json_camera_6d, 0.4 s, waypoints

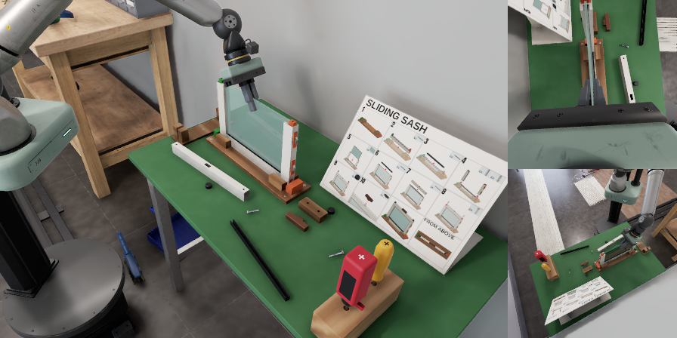R 2 -173 1061, 32 91 25, -77 40 -49, 4. Base. Camera 742, 0 -77 -63
{"arm": {"position": [0.002, -0.173, 1.061], "rotation": [0.551, 0.034, -0.834, -0.771, 0.402, -0.493], "gripper": 0.004}, "base": [0.000, 0.000, 0.000]}

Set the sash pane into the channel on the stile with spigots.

{"arm": {"position": [0.002, -0.174, 1.061], "rotation": [0.551, 0.034, -0.834, -0.771, 0.402, -0.493], "gripper": 0.020}, "base": [0.000, 0.000, 0.000]}
